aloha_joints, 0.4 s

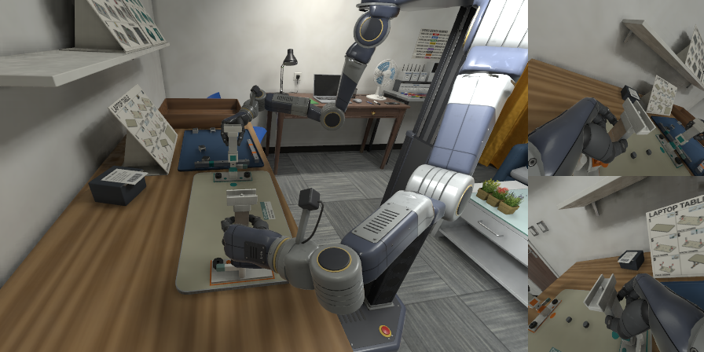R joints 35 17 -13 75 64 -73 -12, 528 -193 959, 1 81 -58, 100 -1 1, 12, tips 16 28 124, 15 66 125, 7 45 62, -10 43 56, -22 42 51. L joints 42 26 -18 55 82 -77 -20, 538 225 958, -3 -93 -37, -100 3 0, 13, tips 18 -28 124, 16 -66 125, 7 -45 62, -10 -43 56, -22 -42 51. Torso joints 709. Base. Camera 579 612 1298, -18 -84 -51, -98 18 5
[0.735, 0.456, -0.318, 0.965, 1.439, -1.349, -0.348, 0.13, 0.018, -0.028, 0.124, 0.016, -0.066, 0.125, 0.007, -0.045, 0.062, -0.010, -0.043, 0.056, -0.022, -0.042, 0.051, 0.610, 0.301, -0.219, 1.310, 1.122, -1.267, -0.217, 0.13, 0.016, 0.028, 0.124, 0.015, 0.066, 0.125, 0.007, 0.045, 0.062, -0.010, 0.043, 0.056, -0.022, 0.042, 0.051, 0.709, 0.000, 0.000, 0.000]

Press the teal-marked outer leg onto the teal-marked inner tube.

[0.732, 0.459, -0.319, 0.964, 1.431, -1.347, -0.339, 0.00, 0.017, -0.051, 0.116, 0.019, -0.044, 0.117, 0.007, -0.045, 0.062, -0.010, -0.043, 0.056, -0.021, -0.042, 0.051, 0.607, 0.304, -0.220, 1.305, 1.114, -1.268, -0.210, 0.00, 0.018, 0.051, 0.117, 0.019, 0.042, 0.117, 0.007, 0.045, 0.062, -0.011, 0.042, 0.056, -0.021, 0.041, 0.051, 0.708, 0.000, 0.000, 0.000]
